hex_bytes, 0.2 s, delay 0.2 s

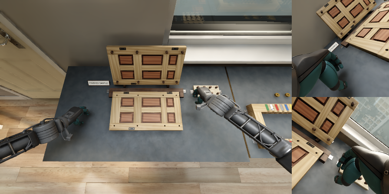R 303 706 263, 0 100 0, 0 0 100, 26, tips 15 26 124, 24 68 125, 6 68 125, -10 40 66. L -358 713 148, 0 100 0, -28 0 -96, 40, tips 15 -19 125, 23 -74 125, 6 -74 125, -10 -40 66. Base. Head 0 69. Camera 786, 0 93 36, 100 0 0

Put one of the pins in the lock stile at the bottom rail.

7348E487E800800800B9E80080080080080080080080080080080080080080080080080080094E800800800800800800800800800800800800800800800800800
